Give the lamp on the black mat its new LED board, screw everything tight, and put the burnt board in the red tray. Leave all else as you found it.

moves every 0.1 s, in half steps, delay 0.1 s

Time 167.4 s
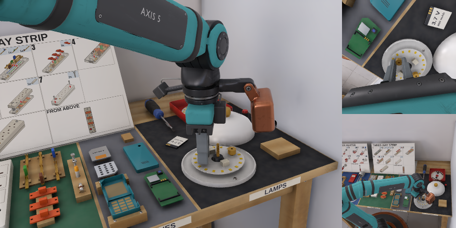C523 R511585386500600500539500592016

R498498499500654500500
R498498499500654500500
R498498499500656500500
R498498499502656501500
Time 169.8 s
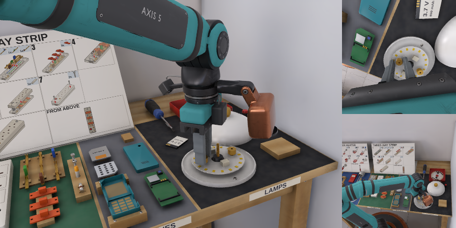C523 R511585386500600499533501594023

R499498498502442499500
hold
R501498498501492498476
R500498500500498500500
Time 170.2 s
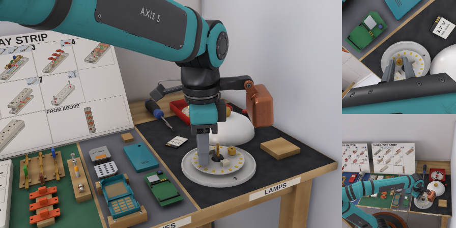C523 R511585386500600500499500600022

hold
hold
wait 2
R501498498500540500500
R501498498500580500500
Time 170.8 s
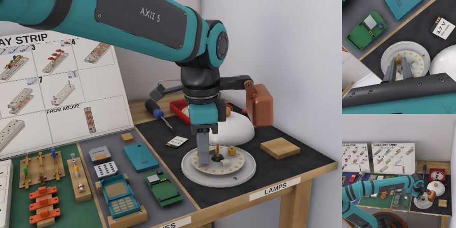C523 R511585386500600500499500600016

R501498498500614500500
R501500498500628500500
R499500498500632500500
R499500498500634500500
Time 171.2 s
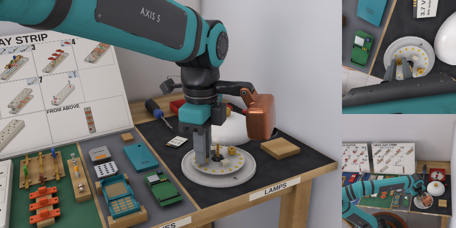C523 R511585386500600500553500585016

R499500498500634500500
R499500498500634500500
R499500498500634500500
R499500498499628502500
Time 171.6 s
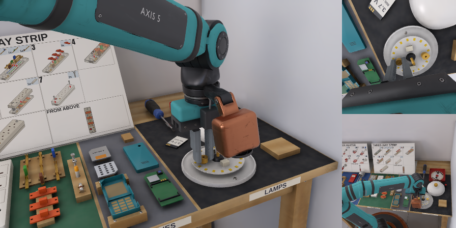C523 R511585386500600500596500529016

R499500498499596502500
hold
R499500498500526500500
hold
